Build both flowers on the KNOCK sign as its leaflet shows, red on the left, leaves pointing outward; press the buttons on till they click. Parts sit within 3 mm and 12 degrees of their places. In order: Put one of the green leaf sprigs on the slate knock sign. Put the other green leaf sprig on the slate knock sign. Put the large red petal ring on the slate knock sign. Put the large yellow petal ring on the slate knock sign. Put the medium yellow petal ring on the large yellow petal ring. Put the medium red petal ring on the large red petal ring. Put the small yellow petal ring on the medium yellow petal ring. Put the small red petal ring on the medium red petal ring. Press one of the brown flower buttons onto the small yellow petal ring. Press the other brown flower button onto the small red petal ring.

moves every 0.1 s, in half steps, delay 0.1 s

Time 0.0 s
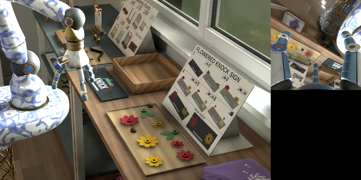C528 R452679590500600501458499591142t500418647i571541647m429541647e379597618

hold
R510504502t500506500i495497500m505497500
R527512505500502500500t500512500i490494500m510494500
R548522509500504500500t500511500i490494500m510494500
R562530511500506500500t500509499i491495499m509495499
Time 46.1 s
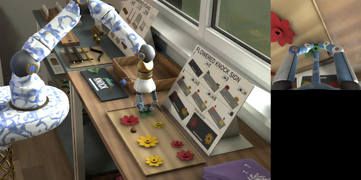C528 R513732647500600499563501578019t500484648i514508647m484510648e450628677

Rt500508496i495497496m508495496
R498502501t500508497
R498500501
R498498501i496497498
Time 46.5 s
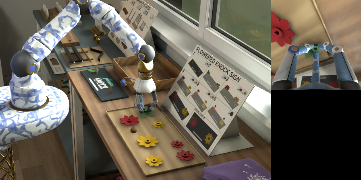C528 R513732647500600500563500578018t500484647i513508646m484510647e450628677

R500496500
R500494500
R500490500
R500482500
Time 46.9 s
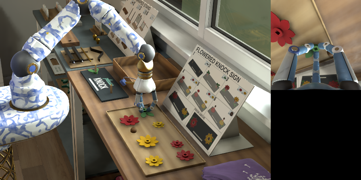C528 R513731647500600500563501578018t500485647i514508646m484510647e450627677

R500476500e492492501
R500474500e491492504
R500476500e492492501
R500486500
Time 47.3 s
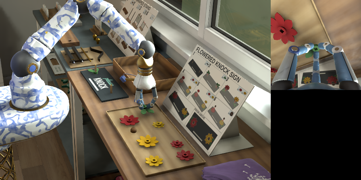C528 R513727647500600500563500578018t500485647i514508646m484510647e448626677

hold
hold
R498480501
R495462504i495497498m507493497
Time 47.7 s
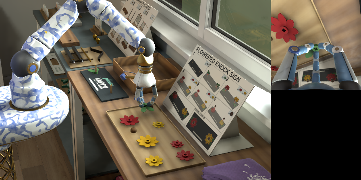C528 R513725647500600500563500578018t500485647i514508646m484510647e447625677

R486448513
R476446524500498500500
R459450541e442466513
R443462554500498500500e431468518
